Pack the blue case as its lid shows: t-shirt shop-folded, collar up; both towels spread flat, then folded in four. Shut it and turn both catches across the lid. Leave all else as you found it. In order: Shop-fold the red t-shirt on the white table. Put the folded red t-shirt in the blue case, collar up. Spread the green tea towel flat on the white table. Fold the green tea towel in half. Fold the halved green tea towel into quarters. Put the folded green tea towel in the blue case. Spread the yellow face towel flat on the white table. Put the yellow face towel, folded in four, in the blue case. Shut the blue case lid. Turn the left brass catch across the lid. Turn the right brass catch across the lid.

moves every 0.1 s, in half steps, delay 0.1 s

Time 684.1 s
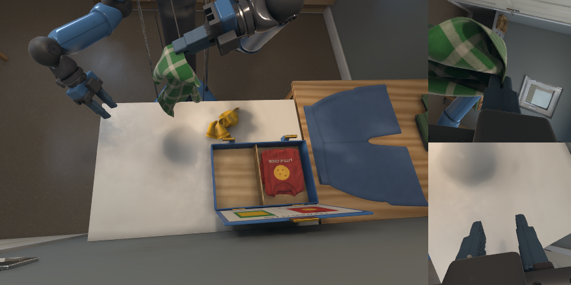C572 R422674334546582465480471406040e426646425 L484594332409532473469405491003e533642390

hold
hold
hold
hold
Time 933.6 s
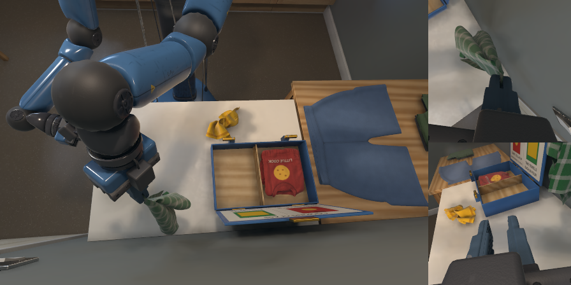C572 R427669309596524486485500401022e406644388 L471608258501592461442469424002e496596343

L503486516485480511500
L503484524486480509500
L504482526486482509500
L505484528486482509500
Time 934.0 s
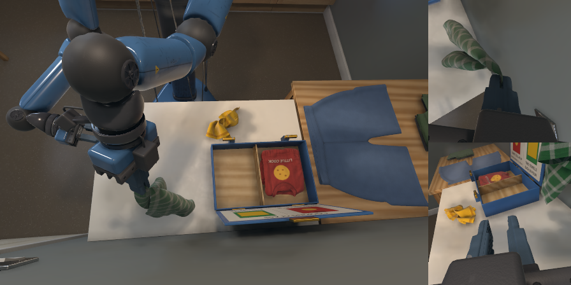C572 R427668309596524486485500401022e406644388 L471605262501588452457457421002e496603347

L505484528488482508500
L504484526488484508500
L503486524487484506500
L503488522487488504500
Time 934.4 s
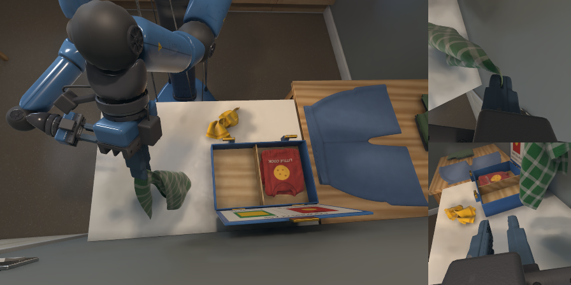C572 R427668309596524486485500401022e406644388 L472602268502582443470446421002e495609352

L504490520486494502500
L504494511
hold
hold
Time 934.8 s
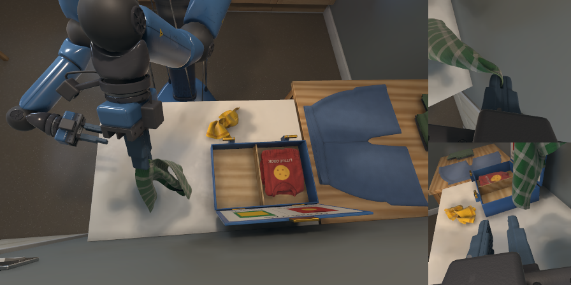C572 R427668309596524486485500401022e406644388 L473600271504578437474440424002e495614356

hold
hold
hold
L501494510494500502500
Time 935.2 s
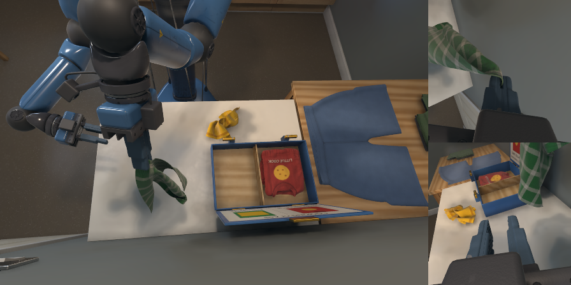C572 R427669309596524486485500401022e406644388 L473600271504578438474440424002e495614356

L502490518488498502500
L503490522485498500500
L502492520487498500500
L503494518488498502500
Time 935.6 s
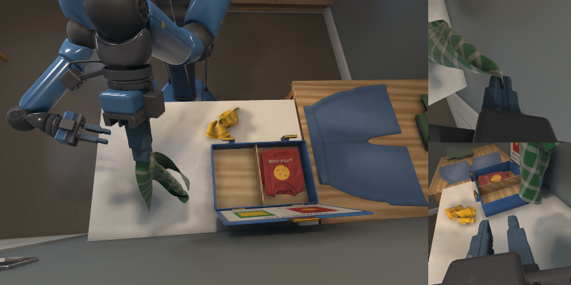C572 R427668309596524486485500401022e406644388 L473599275504573431475434429002e495617359

L503492518488498502500
L503494518490498501500
L503494516490498501500
L502494514492498500500
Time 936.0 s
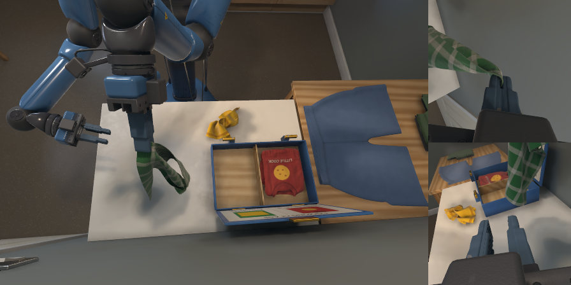C572 R427669309596524486485500401022e406644388 L474597279504567426477428434002e495621363

L500494515492498500500
L502496514492500500500
L502496512494500500500
hold
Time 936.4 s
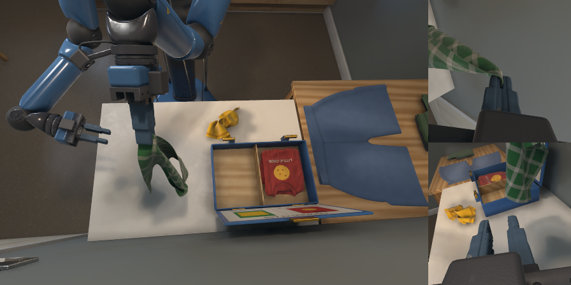C572 R427668309596524486485500401022e406644388 L474596282504562422478424439002e496625367

hold
L500500500498500501500
hold
hold
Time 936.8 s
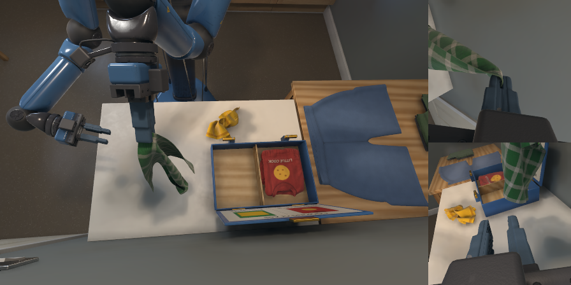C572 R427669309596524486485500401022e406644388 L474596282504561421478424439002e496625368

hold
hold
hold
hold
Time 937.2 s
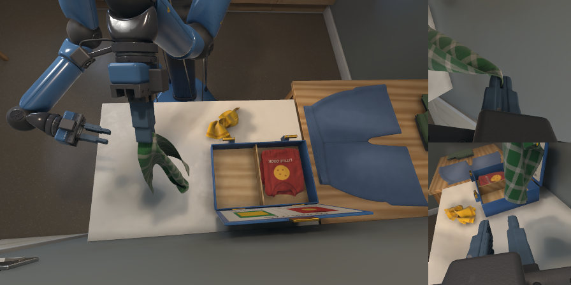C572 R427668309596524486485500401022e406644388 L474596282504561421478424440002e496625368

hold
hold
hold
hold
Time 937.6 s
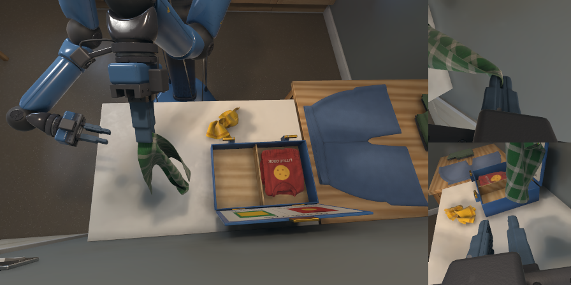C572 R427669309596524486485500401022e406644388 L474596282504561421478424440002e496625368

hold
hold
hold
hold
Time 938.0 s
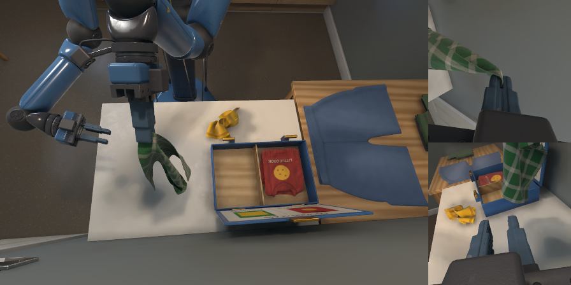C572 R427668309596524486485500401022e406644388 L474596282504561421478424440002e496625368

hold
hold
hold
hold
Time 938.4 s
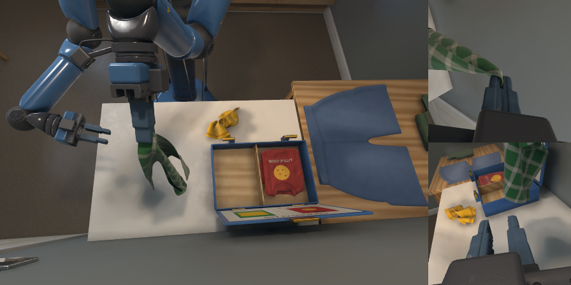C572 R427668309596524486485500401022e406644388 L474596282504561421478424440002e496625368

hold
hold
hold
hold
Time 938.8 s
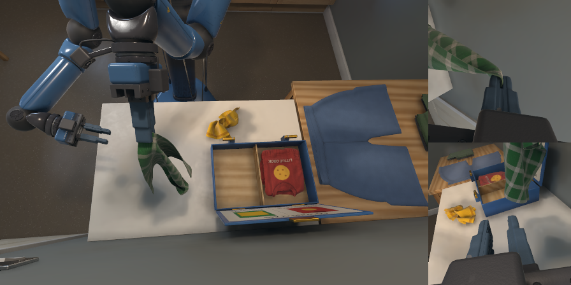C572 R427668309596524486485500401022e406644388 L474596282504561421478424440002e496625368

hold
hold
hold
hold
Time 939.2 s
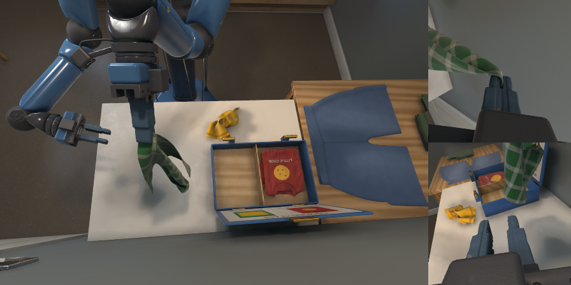C572 R427668309596524486485500401022e406644388 L474596282504561421478424440002e496625368

hold
hold
hold
hold
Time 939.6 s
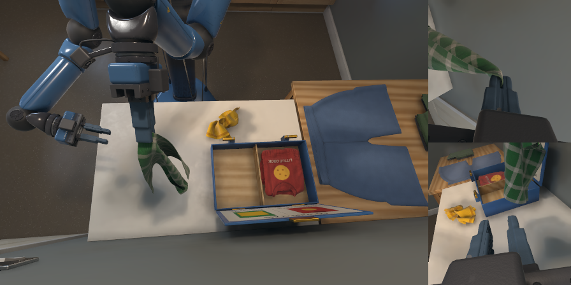C572 R427668309596524486485500401022e406644388 L474596282504561421478424440002e496625368

hold
hold
hold
hold
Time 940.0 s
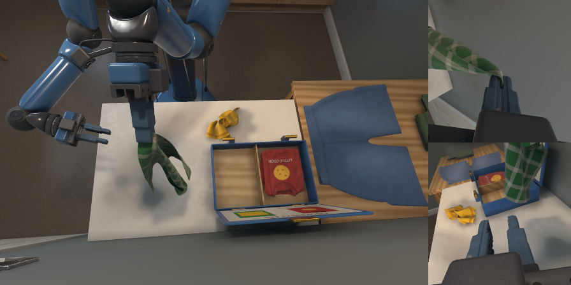C572 R427668309596524486485500401022e406644388 L474596282504561421478424440002e496625368

hold
hold
hold
hold
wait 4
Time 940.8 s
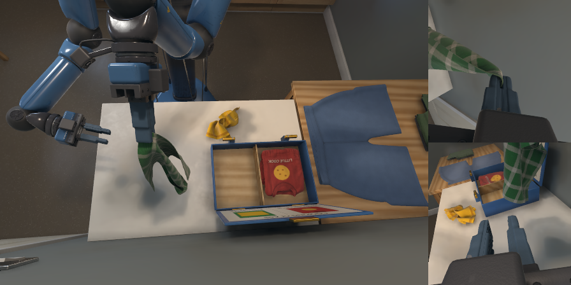C572 R427668309596524486485500401022e406644388 L474596282504561421478424440002e496625368

hold
hold
hold
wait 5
L501500497503502497500
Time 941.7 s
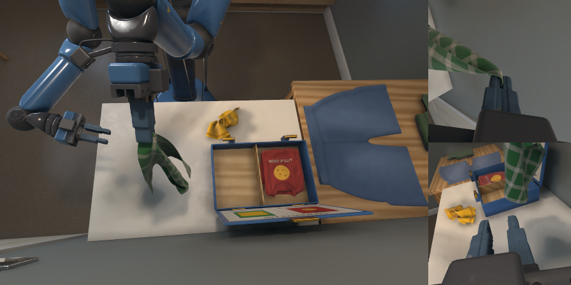C572 R427668309596524486485500401022e406644388 L474596282504561421478424440002e496625368

L500502492505504494500
L500504487506508494500
L500504485508510493500
L500504485508510491500
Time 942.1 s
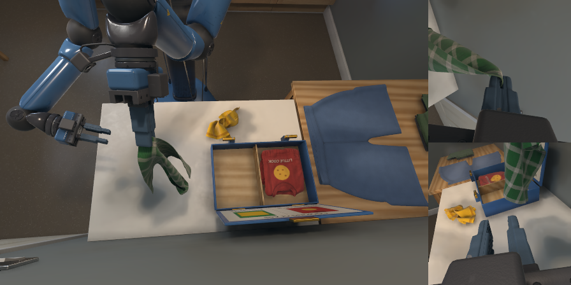C572 R427668309596524486485500401022e406644388 L474597280503564424472427437002e496624366

L499506484508510491500
L498504482510512491500
L498504482511514488500
L500508481512514486500
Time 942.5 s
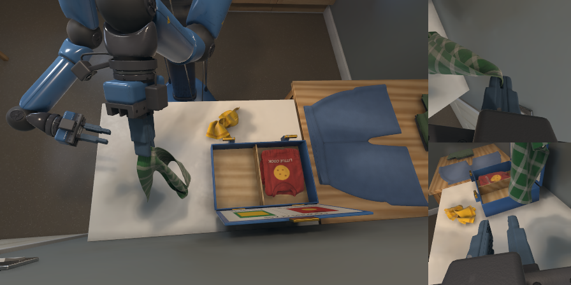C572 R427668309596524486485500401022e406644388 L474598276502570428462434435002e496621362

L500508479515514487500
L500506481515516487500
L499506484514518485500
L500506485514518485500
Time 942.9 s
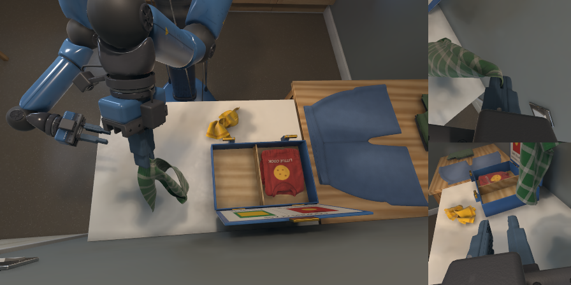C572 R427669309596524486485500401022e406644388 L474600272502577436448446434002e496616357

L501506489516518483500
L500504492512520484500
L498504492506524486500
L498504492503526484500
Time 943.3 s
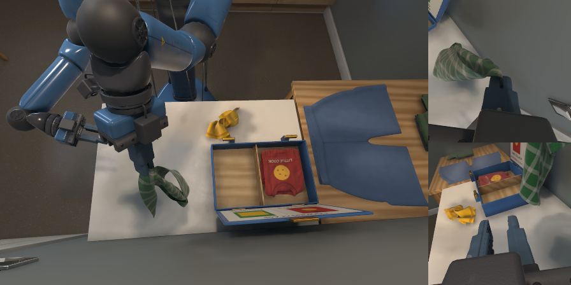C572 R427669309596524486485500401022e406644388 L474601269503582443432460439002e496611353

L500504494505526484500
L500504494505526484500
L498504494503526484500
L498502494503526484500
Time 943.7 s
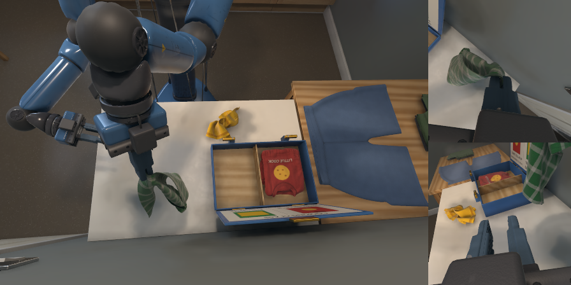C572 R427668309596524486485500401022e406644388 L473603267502584446417471453002e496609351

L498502494503526484500
L498504494503526484500
L501504496503524484500
L501502497504524486500
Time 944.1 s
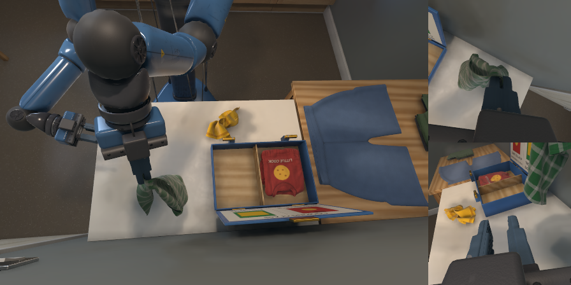C572 R427668309596524486485500401022e406644388 L473604266501585448406483470002e496608350

L499502498504524486500
L499502498504522486500
L499502498502520487500
L499500498503520489500
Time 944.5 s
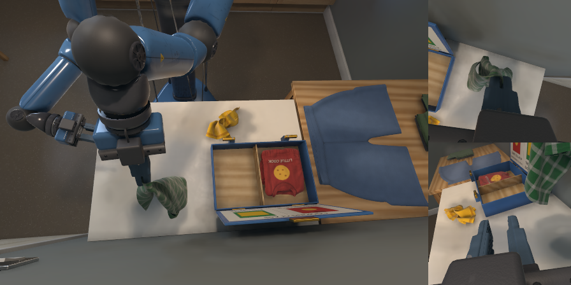C572 R427668309596524486485500401022e406644388 L473604265502587450401494486002e496606349

L498500501503518489500
L500500500503516491500
L500502500503516491500
L500500500501514491500
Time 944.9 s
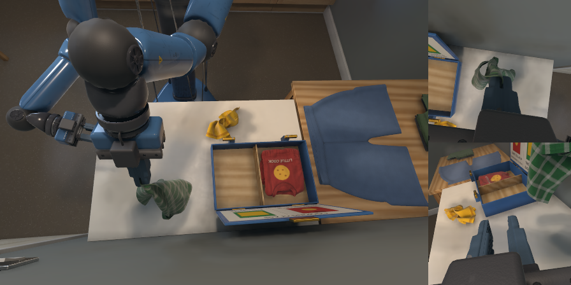C572 R427668309596524486485500401022e406644388 L473604265502588452400502499002e496605349

L501500502502512493500
L501500502502510493500
L501500502500508494500
hold
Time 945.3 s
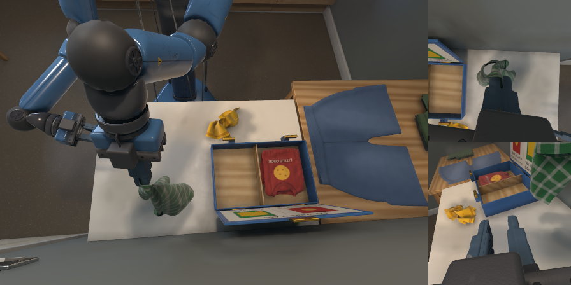C572 R427668309596524486485500401022e406644388 L473605265503588453401507508002e496605348

L500498500500502500500
hold
L500500500
hold
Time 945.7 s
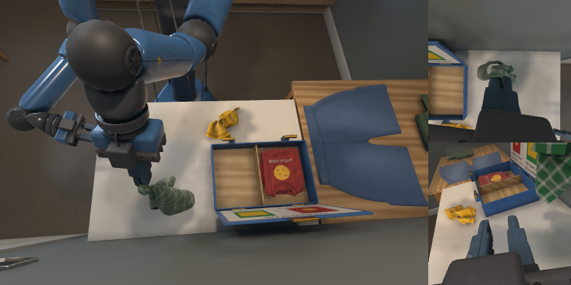C572 R427668309596524486485500401022e406644388 L473605265502588453401508510002e496605348

hold
hold
hold
hold
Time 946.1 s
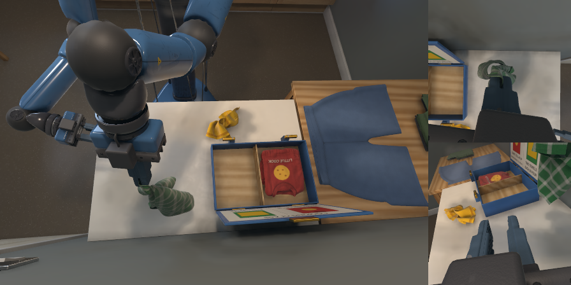C572 R427668309596524486485500401022e406644388 L473605265502588453401508510002e496605348

hold
hold
hold
hold
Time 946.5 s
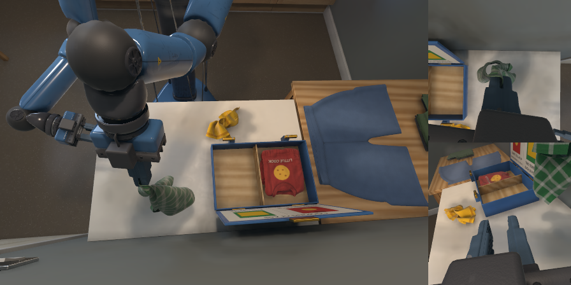C572 R427668309596524486485500401022e406644388 L473605265502588453401508510002e496605348

hold
hold
hold
hold
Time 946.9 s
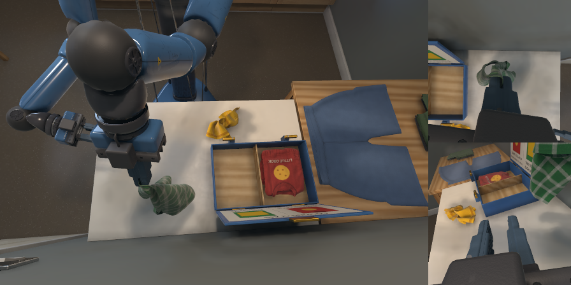C572 R427668309596524486485500401022e406644388 L473605265502588453401508510002e496605348

hold
hold
hold
hold
hold
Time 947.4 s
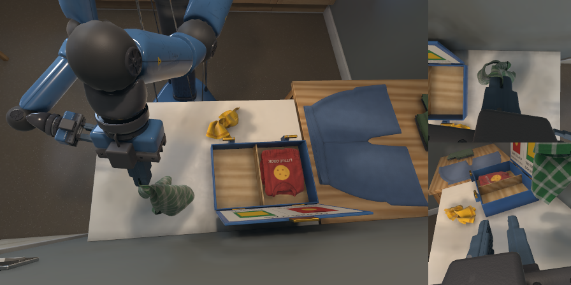C572 R427668309596524486485500401022e406644388 L473605265502588453401508510002e496605348

hold
hold
hold
hold
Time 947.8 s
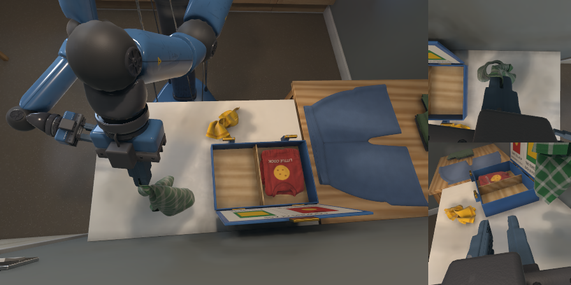C572 R427668309596524486485500401022e406644388 L473605265502588453401508510002e496605348

hold
hold
L500498500501504497500
L500500500501508496500
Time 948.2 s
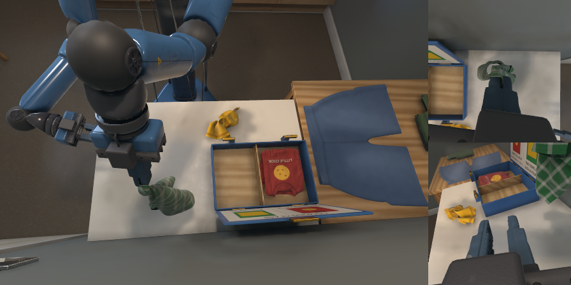C572 R427668309596524486485500401022e406644388 L473605265502588453401508510002e496605348

L502500499501508496500
L501500497502510493500
L501500497502512493500
L499500498502514493500
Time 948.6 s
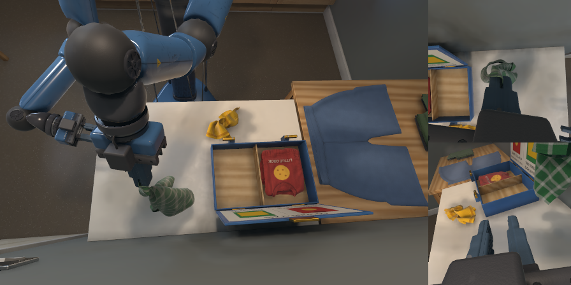C572 R427668309596524486485500401022e406644388 L473605264503589454402512517002e496604348

L501500497502514493500
L501500497501516491500
L501502497501518491500
L501502497503518491500
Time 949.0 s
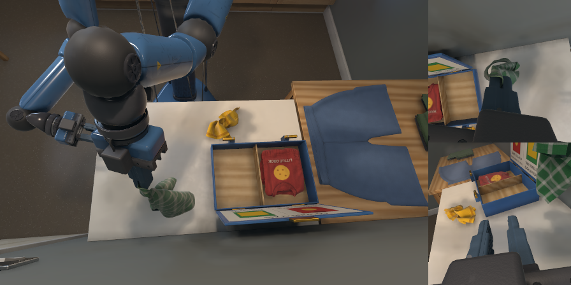C572 R427668309596524486485500401022e406644388 L473605264503589455406518529002e496603347

L501500497503518489500
L501500497503520489500
L501502497503520489500
L501502497503522489500
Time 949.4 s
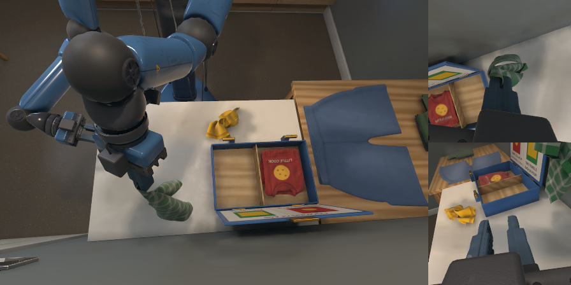C572 R427668309596524486485500401022e406644388 L473606263504590456413524542002e496602347

L501500497502522487500
L502500499502522487500
L502500499504524486500
L502500499504524486500
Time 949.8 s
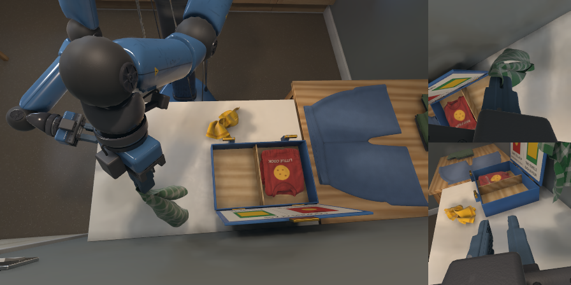C572 R427668309596524486485500401022e406644388 L474606262505590458424531557002e496601346

L502500499502524487500
L502500499502526487500
L502500499504526486500
L503500501504526486500
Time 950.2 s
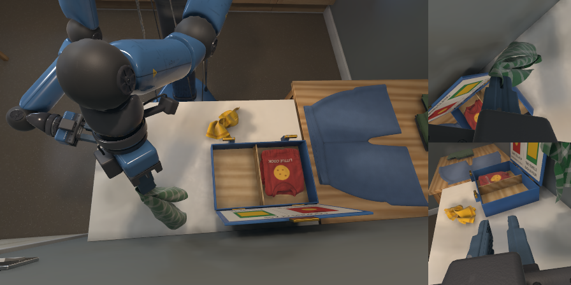C572 R427669309596524486485500401022e406644388 L474606262507591459440537571002e495600346

L503500501504526486500
L503498501504526486500
L503498501502524485500
L503498501502524485500
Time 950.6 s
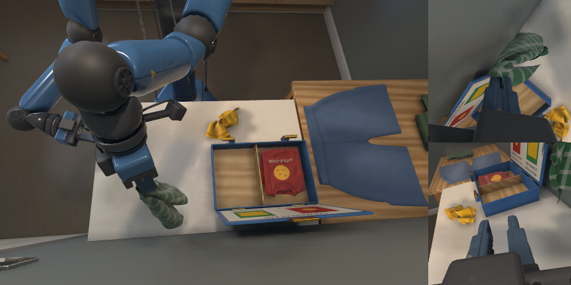C572 R427668309596524486485500401022e406644388 L475607262508591460459540582002e495599345

L503498501502524487500
L503498501502526487500
L503500501502524487500
L503500501502522487500
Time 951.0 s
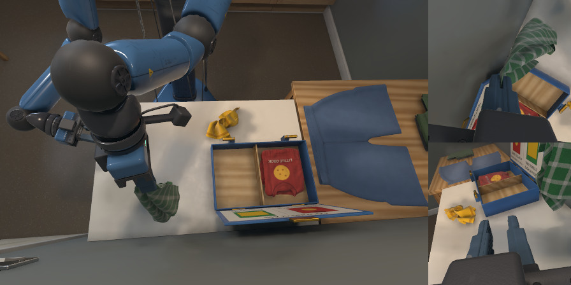C572 R427668309596524486485500401022e406644388 L475606262511591460480542589002e495599345

L503498501502522487500
L503498501503522489500
L501498502503522489500
L503498501503520489500
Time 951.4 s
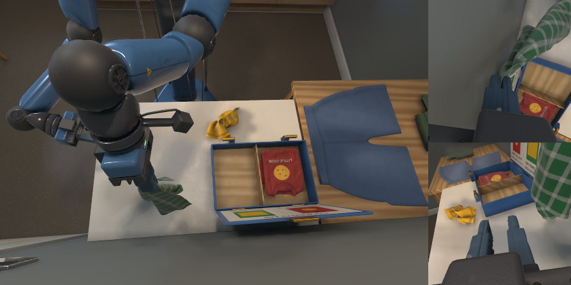C572 R427668309596524486485500401022e406644388 L476606262512591460499541591002e495600346

L503498503503518489500
L503498503503518489500
L501500504501518491500
L503500501501516491500
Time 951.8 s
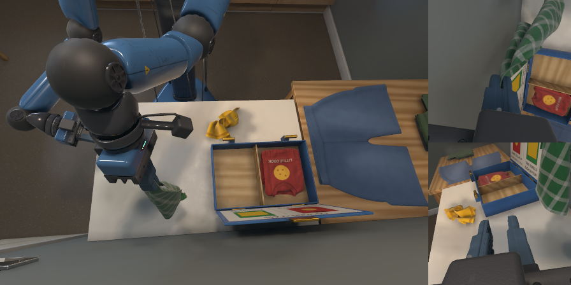C572 R427668309596524486485500401022e406644388 L476606263514590459515539591002e494600346

L503498501501514491500
L501498504502514493500
L501498504502512493500
L503500501502510493500
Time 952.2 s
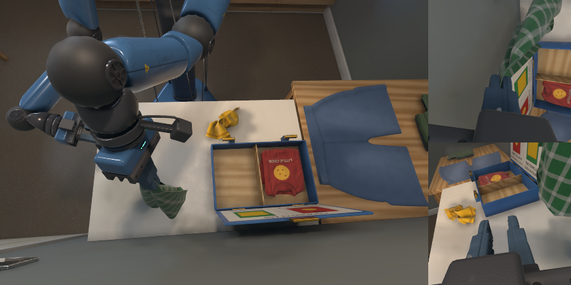C572 R427668309596524486485500401022e406644388 L476606263515590459527536589002e494600346

L501500502501510496500
L501498502501508496500
hold
L501498502500502500500
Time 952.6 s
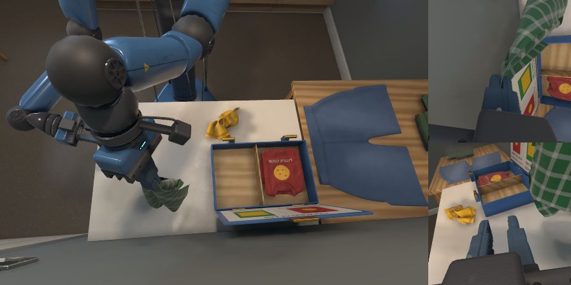C572 R427668309596524486485500401022e406644388 L477606263516590459534534587002e494600346

hold
hold
L500500500
hold
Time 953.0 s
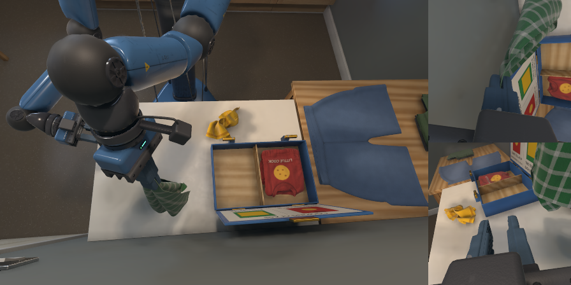C572 R427668309596524486485500401022e406644388 L477606264515590459535534587002e494601346

hold
hold
hold
hold
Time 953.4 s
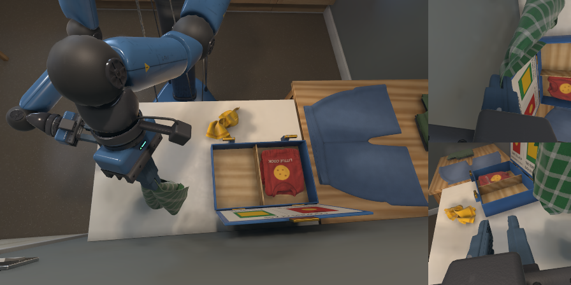C572 R427668309596524486485500401022e406644388 L477606263515590459535534587002e494601346

hold
hold
hold
hold
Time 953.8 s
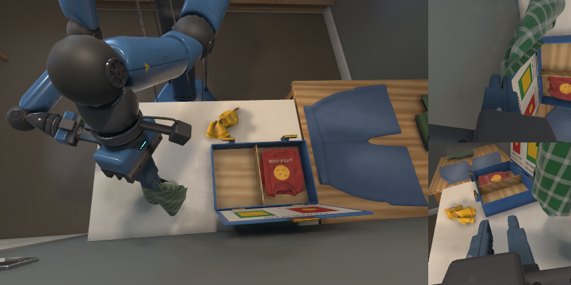C572 R427668309596524486485500401022e406644388 L477606263515590459535534587002e494601346

hold
hold
hold
hold
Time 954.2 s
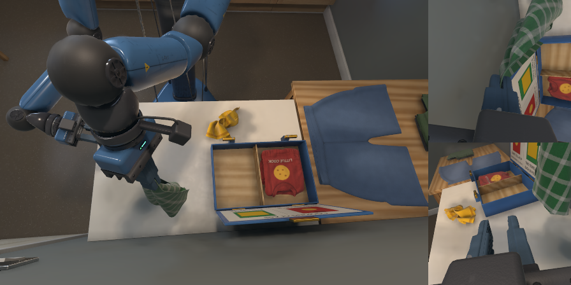C572 R427668309596524486485500401022e406644388 L477606263515590459535534587002e494601346

hold
hold
hold
hold
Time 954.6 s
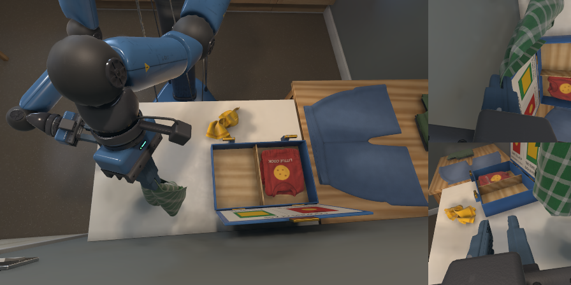C572 R427668309596524486485500401022e406644388 L477606263515590459535534587002e494601346

hold
hold
hold
hold
